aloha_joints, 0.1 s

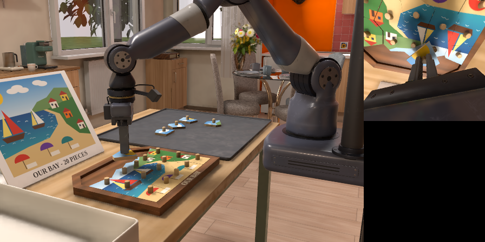R joints -45 54 62 0 65 14, 455 401 81, -1 -1 -100, -52 85 0, 11. Torso joints 505. Base. Camera -79 1138 376, 44 -87 -24, -89 -45 0
[-0.790, 0.938, 1.087, 0.005, 1.127, 0.242, 0.10, 0.505, 0.000, 0.000, 0.000]

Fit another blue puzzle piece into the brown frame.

[-0.825, 1.076, 0.822, 0.004, 1.247, -0.109, 0.00, 0.505, 0.000, 0.000, 0.000]
